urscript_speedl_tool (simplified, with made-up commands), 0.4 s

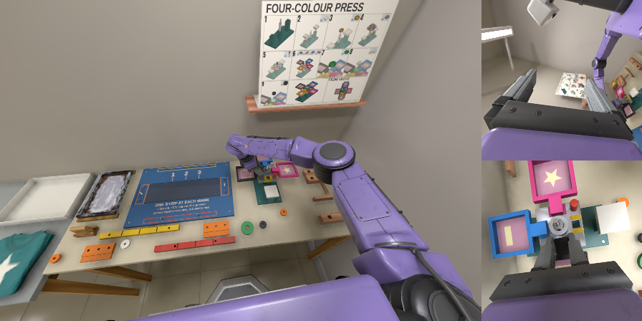R 92 610 470, 51 86 6, 11 0 -99, 28. L -274 107 48, 94 -20 28, 20 98 3, 94. Base. Head -8 49. Camera 1540, 0 75 66, 100 0 0

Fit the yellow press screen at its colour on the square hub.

right: speedl(in_tool([0.048, -0.001, -0.055, 0.04, -0.02, -0.05]), a=5)
right: rq_move(179)
left: speedl(in_tool([0.000, 0.000, 0.000, 0.00, 0.00, 0.00]), a=5)
left: rq_move(0)
set_base([0.000, 0.000, 0.000])
set_head([0.00, 0.00])
